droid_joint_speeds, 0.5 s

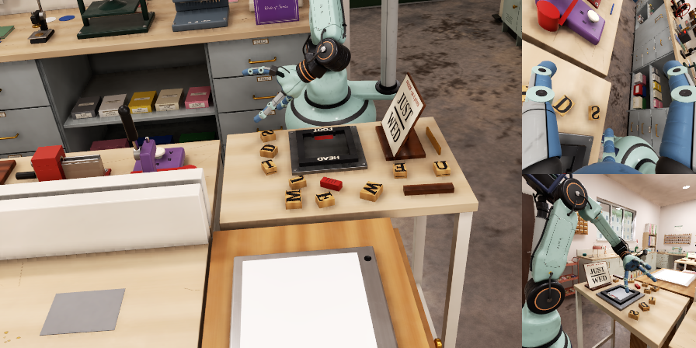R joints -11 1 119 -58 80 -151, 345 -137 163, -5 -84 -55, -98 -6 18, 142, tips 0 -86 145, 76 44 144, -76 44 144. Torso joints 172. Base. Camera 1793 238 904, -80 -22 -55, -20 97 -10

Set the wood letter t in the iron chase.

[0.07, 0.00, -0.05, 0.07, -0.20, 0.30, 0.15, 0.000, 0.015, 0.000, -0.034, -0.020, 0.001, 0.034, -0.020, 0.001, 0.000, 0.000, 0.000, 0.000]
